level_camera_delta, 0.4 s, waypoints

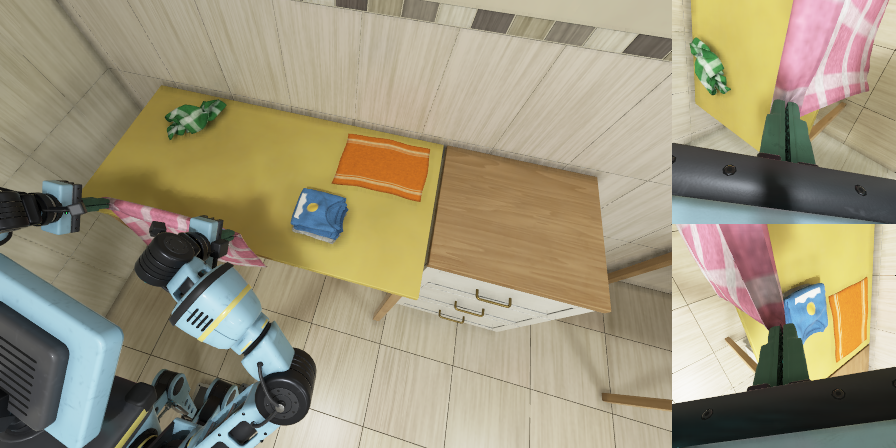R -262 656 282, 16 81 56, 22 -58 78, 2. L -596 658 372, 16 82 56, -22 58 -78, 1. Base. Camera 1787, 0 90 43, 100 1 0

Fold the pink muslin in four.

R500500500500500500498 L500500500500500500499 B537500500
